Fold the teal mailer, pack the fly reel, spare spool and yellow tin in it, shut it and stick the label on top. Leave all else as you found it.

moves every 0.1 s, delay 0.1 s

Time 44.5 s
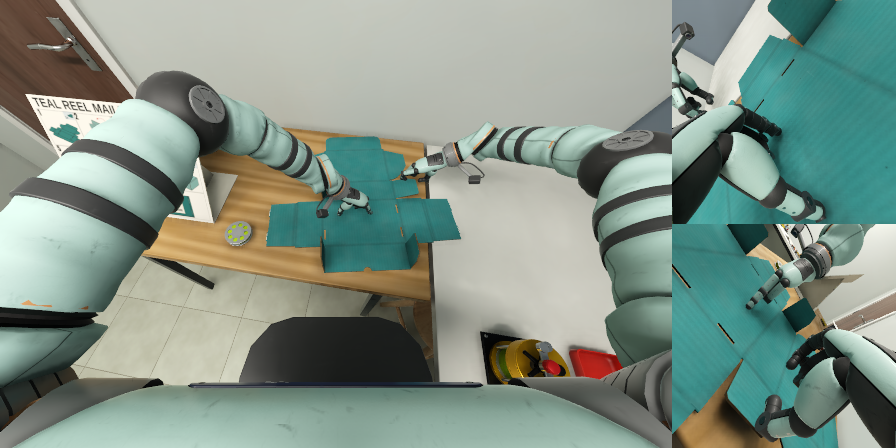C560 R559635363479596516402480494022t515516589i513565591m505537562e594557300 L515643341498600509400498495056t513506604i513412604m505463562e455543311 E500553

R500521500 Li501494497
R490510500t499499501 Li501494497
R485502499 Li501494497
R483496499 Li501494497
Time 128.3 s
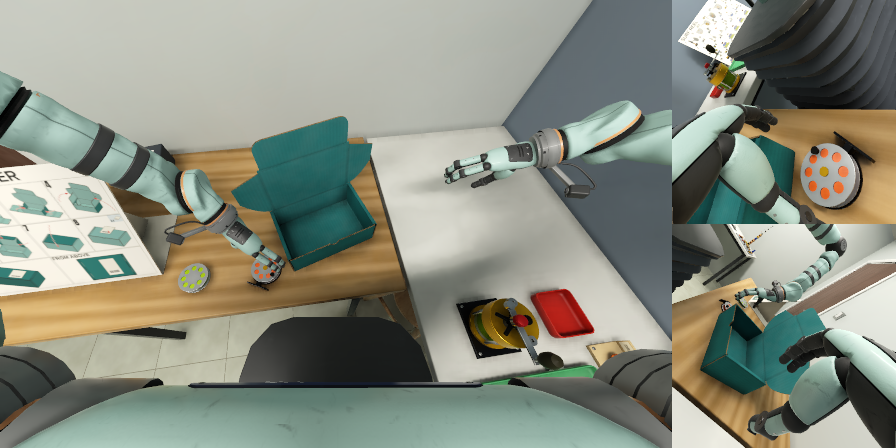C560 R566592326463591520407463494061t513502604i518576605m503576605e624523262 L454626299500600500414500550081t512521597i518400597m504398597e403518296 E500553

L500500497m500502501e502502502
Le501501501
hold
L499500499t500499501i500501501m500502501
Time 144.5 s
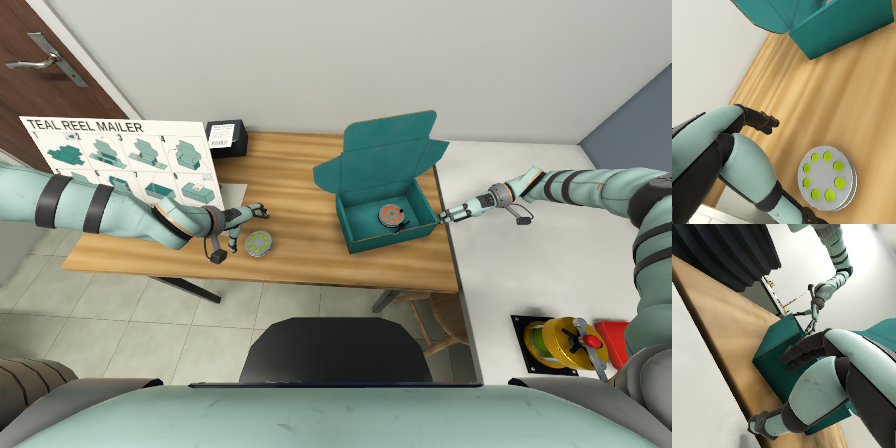C560 R581638331452588505415455472061t513502604i518576605m503576605e610560287 L446627317500600500446500416081t513520598i517402600m504401600e382532283 E500553

R499498500
hold
hold
hold
R493498496
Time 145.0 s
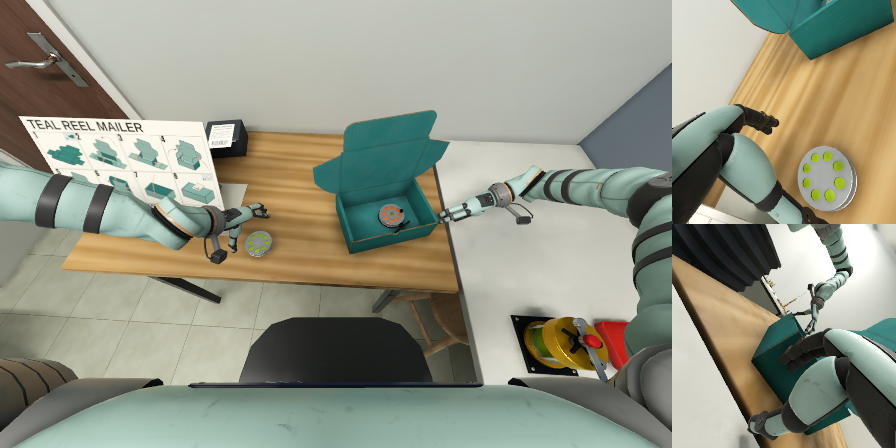C560 R581638331452588505415455472061t513502604i518576605m503576605e610560287 L446627317500600500446500416081t513520598i517401600m504401600e382532283 E500553

R487498494
R487498492500502499500
R489498491500505499500
R489498491500505500500m500501500
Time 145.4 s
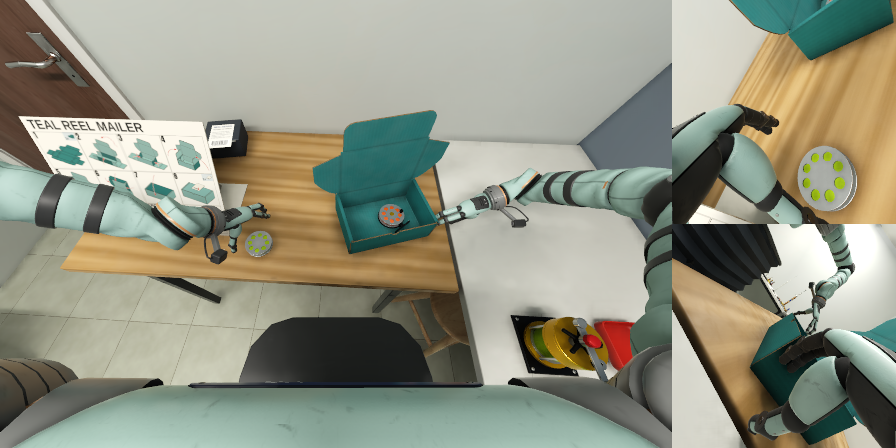C560 R576638329453588506414456474061t513502604i518576605m503575605e612557286 L446627317500600500446500416081t513520598i517401600m504401600e382532282 E500553

R489498491500505501500
R489498491500506500500
R488498490500506500500
R488498491501505500500m500502499
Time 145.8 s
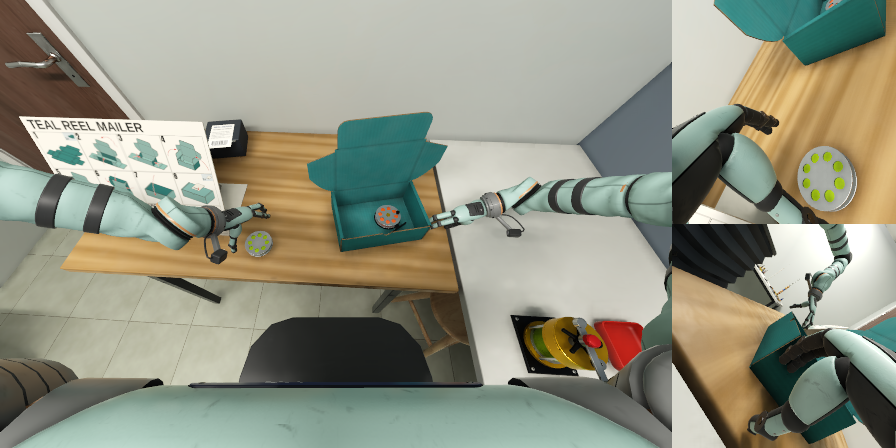C560 R572638325454588510412456482061t513502604i518576605m503575605e615554283 L446627317500600500446500416081t513520598i517401600m504401600e382532283 E500553

R491498491500505500500
R500498494
R509496498500501500500m500502500e501497499
R513486502501501499500e502490499
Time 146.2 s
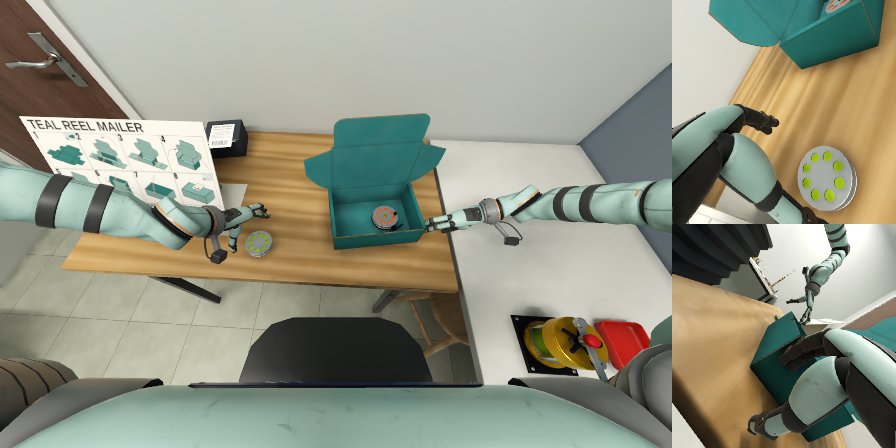C560 R570638323454588512411456487062t513502604i518576605m503577605e618552280 L446627317500600500446500416081t513520598i517401600m504401600e382532283 E500553

R512473503501501499500m500499500
R505461503501502498500m500499500
R497455504501502498500
R492453504501502498500
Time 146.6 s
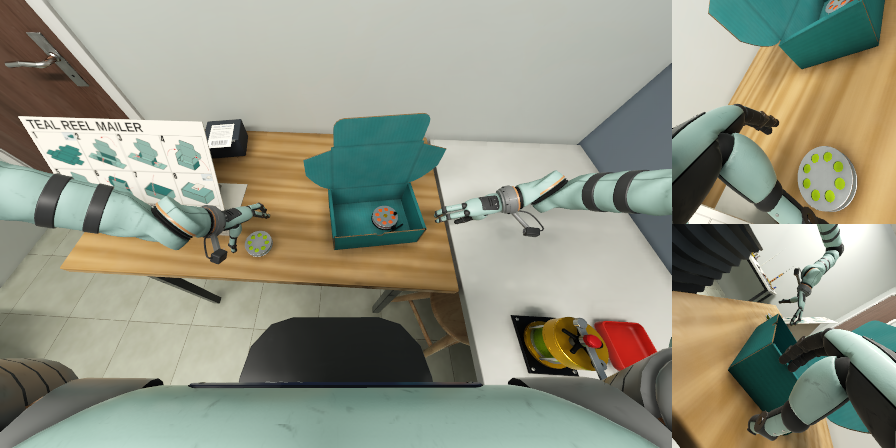C560 R574625324457589515410458489061t513502604i518576605m503577605e620543276 L446627317500600500446500416081t513520598i517401600m504401600e382532282 E500553

R488453504501503498500
R486454503501503498500
R486455503501502498500
R487456503501501498500e499479491
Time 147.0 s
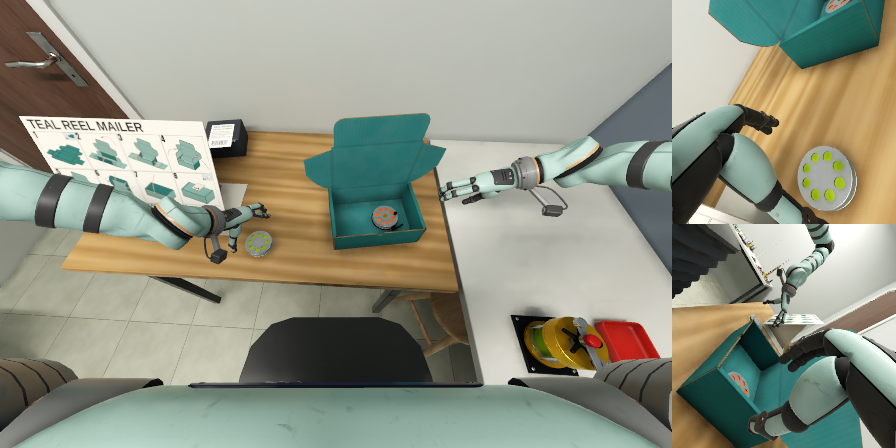C560 R569605327461590519408462492061t513502604i518576605m503577605e623531269 L446627317500600500446500416081t513520598i517401600m504401600e382532283 E500553

R488460502501501498500e498481493
R492476501500501499500
R498491500
R500498499
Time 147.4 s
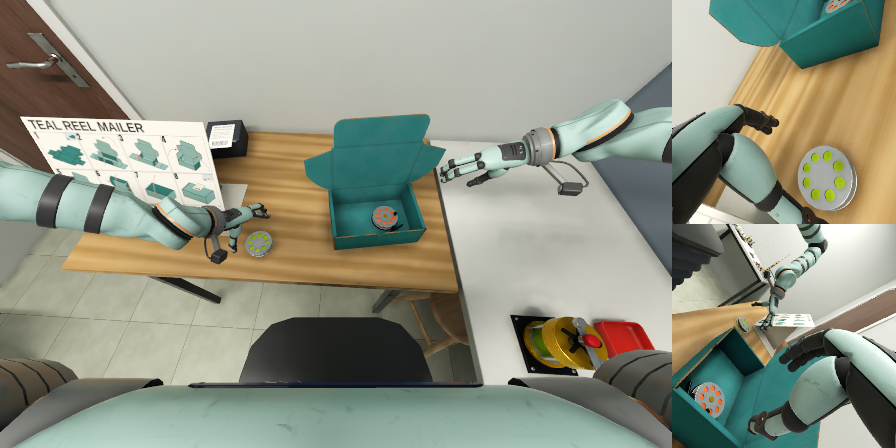C560 R565592328464591520407464493061t513502604i518576605m503577605e623523265 L446628317500600500446500416081t513520598i517401600m504401600e382532283 E500553

hold
L500501499t500498501i500507503m500502501
L500514499t500496503i500514506m500504503
L499527500
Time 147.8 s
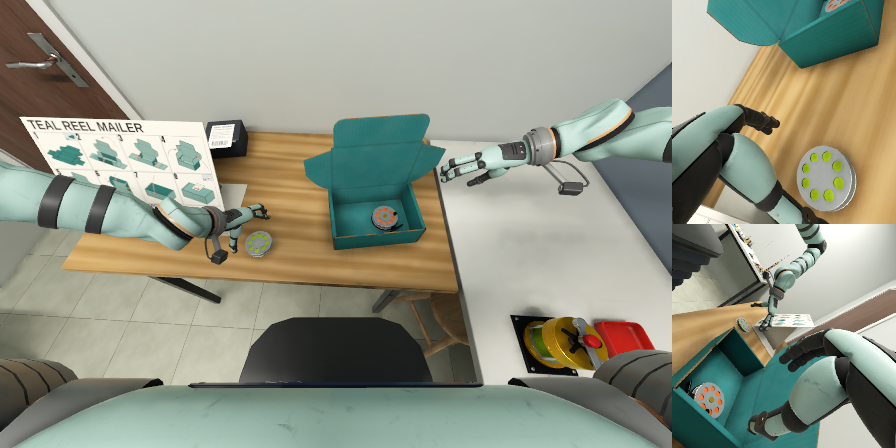C560 R565592328463591520407464493061t513502604i518576605m503577605e623523265 L446629317500600500446500416081t512519598i517405602m504402600e382533283 E500553

L499530500500500499500t500497502m500504503
L499526500t500496502i500504501m500505503
L499518499t500492504i500503500m500505503
L500510499m500506502
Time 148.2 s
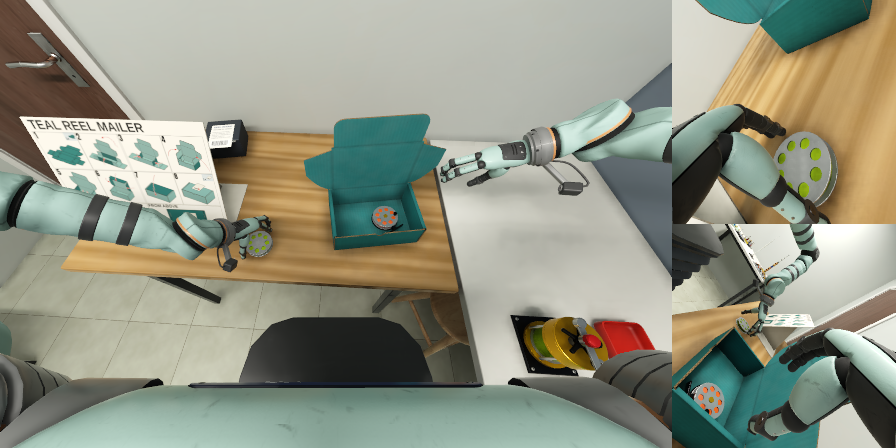C560 R565592328463591519407464493061t513502604i518576605m503577605e623523264 L446642318500600500446500416081t512515601i517416606m504407604e383544285 E500553

L500504499t500493502i501502499m500506500
Lt500493502i501503500m500505500
Li500504500m500505500
Li500505500m500506500
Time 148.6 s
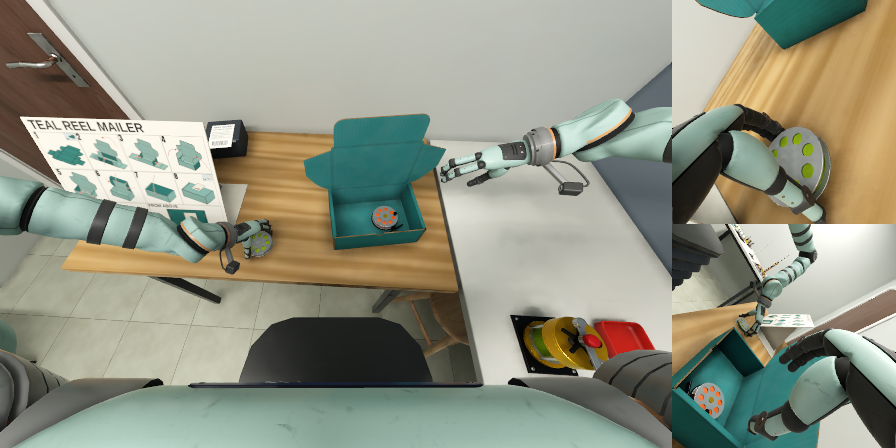C560 R565592328463591520407464493061t513502604i518576605m503577605e623523265 L446644318500600500446500416077t512507604i518420605m504414605e383547286 E500553

Lt501502500i500499500
Li500499500m500505500
Lm500505500
Lm500505500
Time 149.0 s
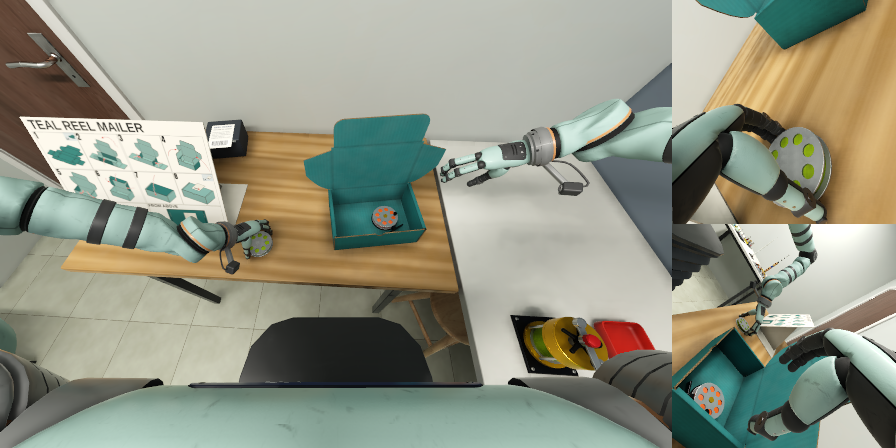C560 R565592328463591519407464493061t513502604i518576605m503577605e623523265 L446644317500600500446500416075t513507604i518420605m504420605e383547286 E500553

Lm500505500
Lt499498500m499500500
Lt499490502i500505501m500502500
Lt500482503i500510501m500504500
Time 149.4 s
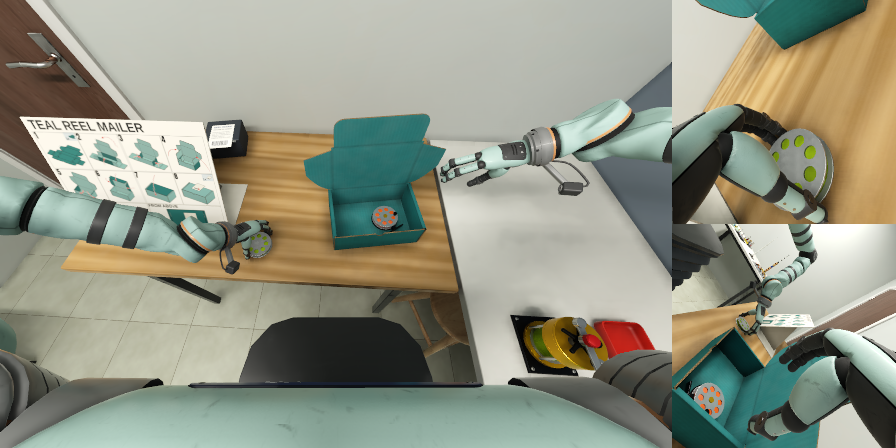C560 R565592328463591519407464493061t513502604i518576605m503577605e623523265 L446644318500600500446500416074t513508604i518420605m503423605e383547286 E500553

Lt501479503i499513501m500507500
Lm500509499
L500498499i499512500m500510499
L500495499e503496503
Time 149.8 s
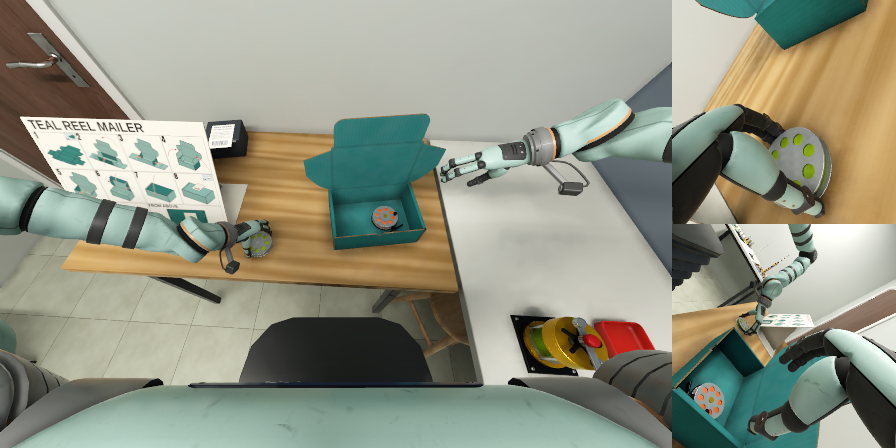C560 R565592328463591520407464493061t513502604i518576605m503577605e623523265 L446644318500600500446500416068t513503605i517422606m503423605e383546286 E500553

L500491499
L500483499
L500476499
L499470499
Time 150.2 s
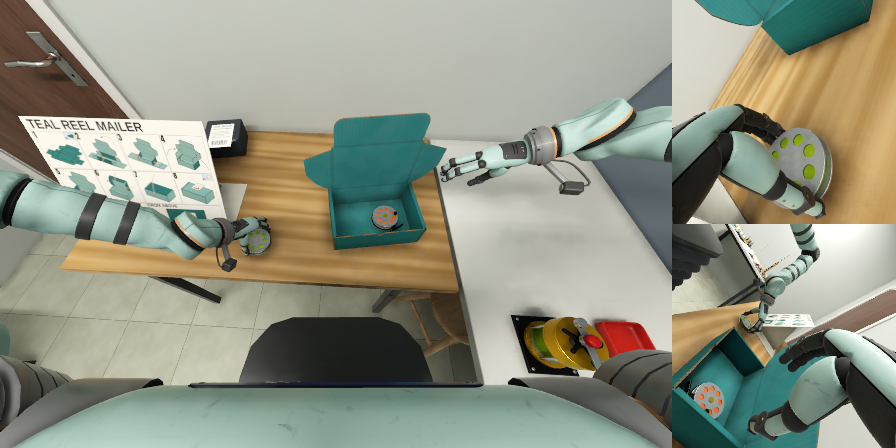C560 R565592328463591520407464493061t513502604i518576605m503577605e623523264 L446638317500600500446500416068t513504605i517423606m503423605e383542285 E500553

L500469499
L500480499
L500492499t499482502
hold
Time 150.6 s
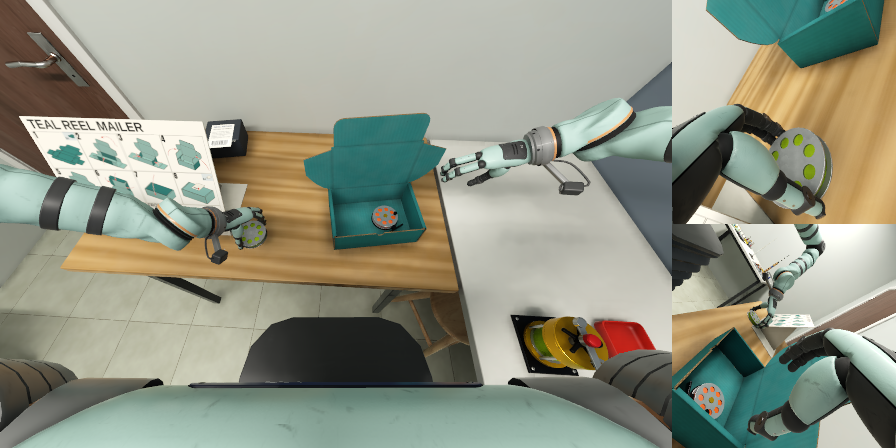C560 R565592328463591520407464493061t513502604i518576605m503577605e623523264 L446628317500600500446500416068t513504605i517423606m503423605e381534283 E500553

hold
hold
hold
L510484501e508487508
L521471504500501500500
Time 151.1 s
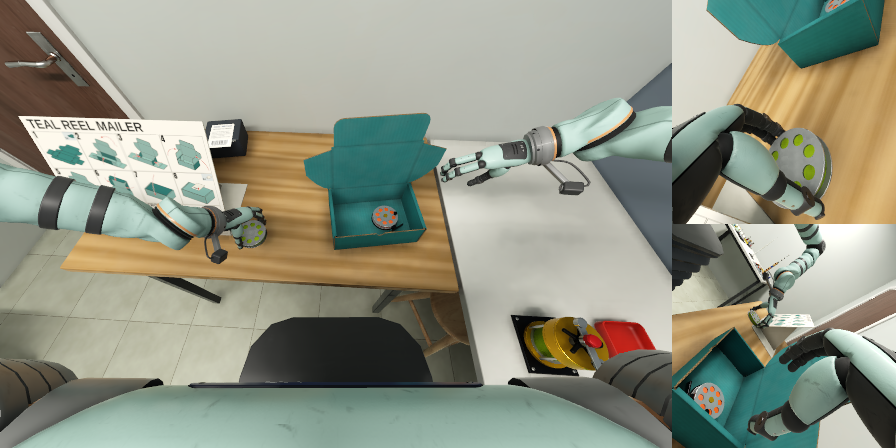C560 R565592328463591519407464493061t513502604i518576605m503577605e623523264 L446628317500600500446500416068t513504605i517423606m503423605e382533282 E500553

L534471507500502500500
L544478509500503500500
L549483510500503500500e540487531
L550487511500502500500e547488531
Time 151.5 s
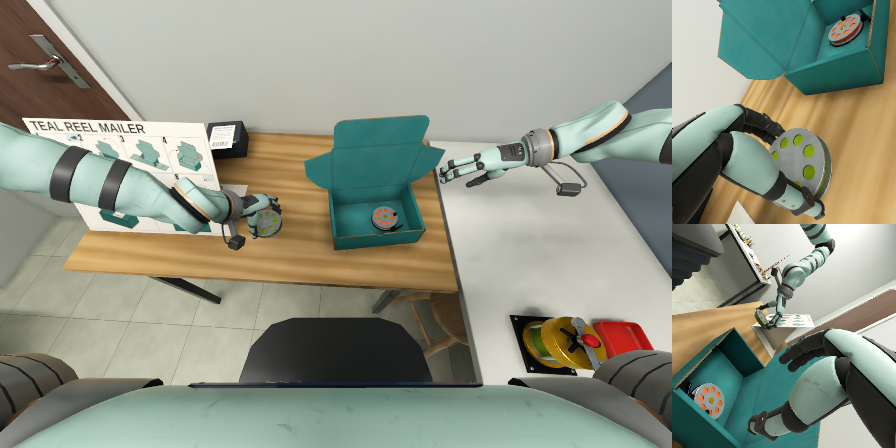C560 R565592328463591519407464493061t513502604i518576605m503577605e623524265 L460618321500600500444500417068t513504605i517423606m503423605e392526291 E500553

L551490511500502500500
L551491510501503500500
L551496510501503500500
L550498511500503499500
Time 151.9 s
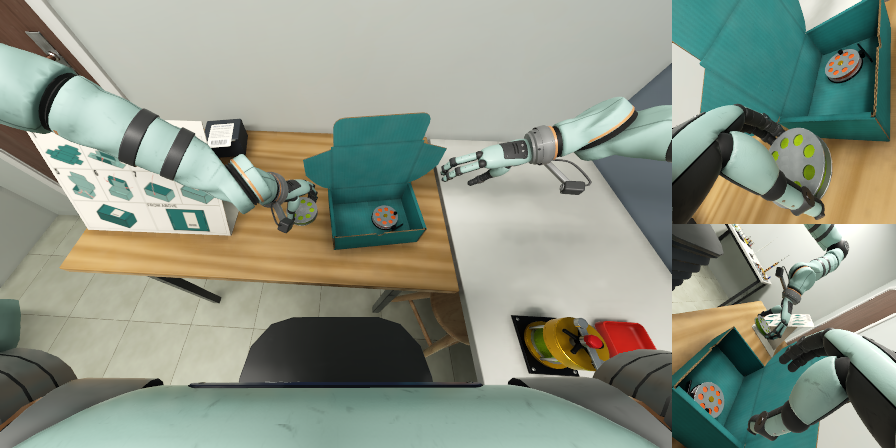C560 R565591328463591520407464493061t513502604i518576605m503577605e623523264 L483613325499600500441499420068t513504605i517423606m503423605e412521302 E500553

L550501512500503499500e548504513
L548505513e550506510
L543512514501502499500
L536520513501502499500
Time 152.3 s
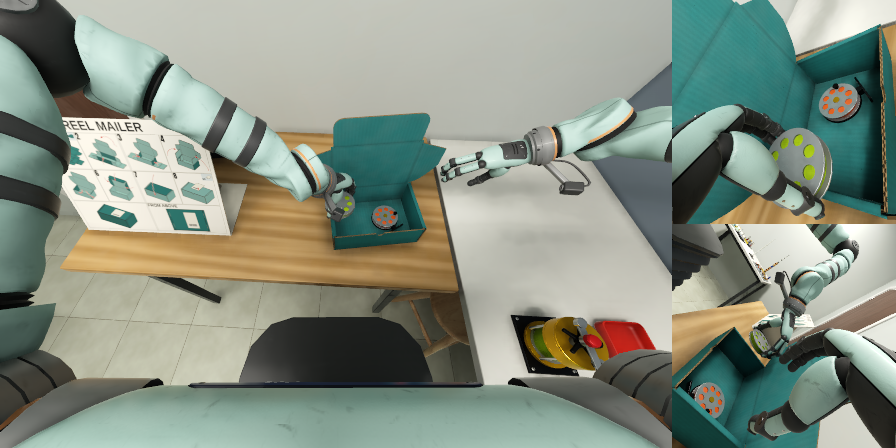C560 R565592328463591519407464493061t513502604i518576605m503577605e623523264 L506615330499600499438499422068t513504605i517423606m503423605e434522308 E500553

L519529507
L504534502501501499500
L498535500
L497532500e503531503
